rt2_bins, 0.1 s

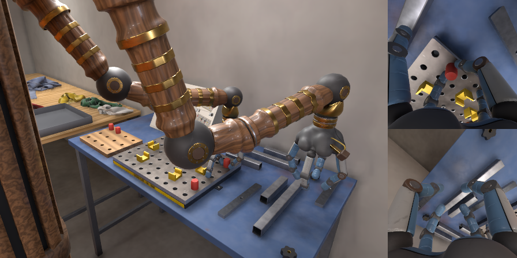R 574 -488 1005, 0 0 -100, 0 100 0, 59, tips 0 -40 179, 39 0 179, 0 40 179, -40 0 179. L 617 -150 904, 0 0 -100, -3 -100 0, 23, tips 0 21 179, 116 0 177, 0 -22 179, -115 0 177. Base. Camera -163 -663 1454, 69 61 -39, 67 -74 1

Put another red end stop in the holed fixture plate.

0 128 128 128 128 128 128 177 128 128 128 128 128 128 128 128 128 128 128 128 128 128 128 128 128 128 224 128 130 128 128 128 128 127 127 128 128 128 128 128 128 128
